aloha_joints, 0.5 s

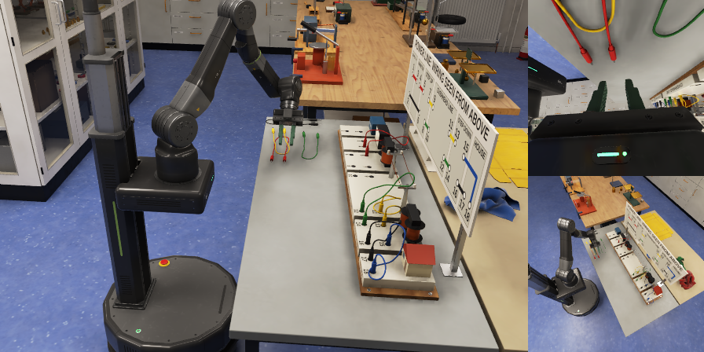R joints -46 46 94 -29 78 -25, 435 155 75, -3 -71 -71, 100 -6 1, 30. Torso joints 425. Base. Camera 452 -1514 854, -5 87 -49, 100 7 2
[-0.801, 0.795, 1.649, -0.498, 1.368, -0.433, 0.27, 0.425, 0.000, 0.000, 0.000]

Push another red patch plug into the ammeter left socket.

[-0.824, 0.836, 1.642, -0.526, 1.386, -0.427, 0.27, 0.425, 0.000, 0.000, 0.000]
